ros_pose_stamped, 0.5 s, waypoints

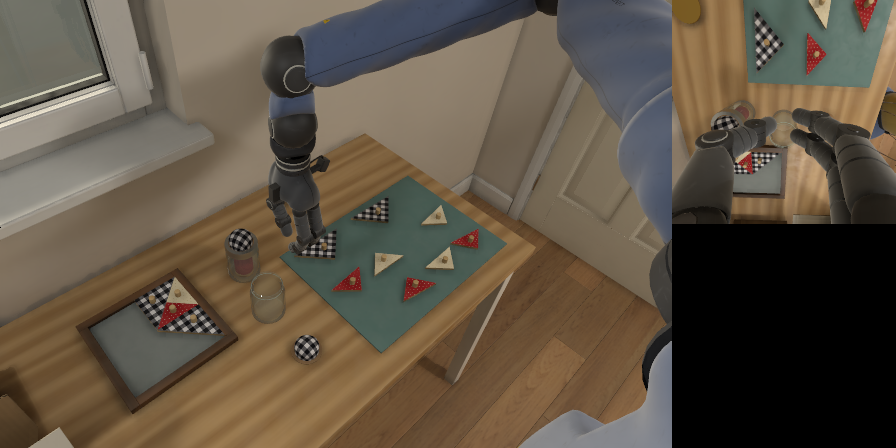R 617 -464 957, 0 0 -100, -94 34 0, 18, tips 0 -21 176, 15 20 178, -15 19 178. Camera 266 100 1691, 29 -63 -72, -88 -47 6
pose: {position: {x: 0.6167, y: -0.4640, z: 0.9573}, orientation: {x: -0.573, y: 0.820, z: 0.000, w: 0.001}}
gripper: {position: 0.0181}
thumb: {thumb_x: 0.0000, thumb_y: -0.0210, thumb_z: 0.1764}
index: {index_x: 0.0152, index_y: 0.0196, index_z: 0.1780}
middle: {middle_x: -0.0152, middle_y: 0.0195, middle_z: 0.1780}

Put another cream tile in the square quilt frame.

pose: {position: {x: 0.5045, y: -0.6036, z: 0.8617}, orientation: {x: -0.685, y: 0.728, z: -0.002, w: -0.001}}
gripper: {position: 0.0182}
thumb: {thumb_x: 0.0000, thumb_y: -0.0211, thumb_z: 0.1764}
index: {index_x: 0.0152, index_y: 0.0197, index_z: 0.1780}
middle: {middle_x: -0.0152, middle_y: 0.0196, middle_z: 0.1779}
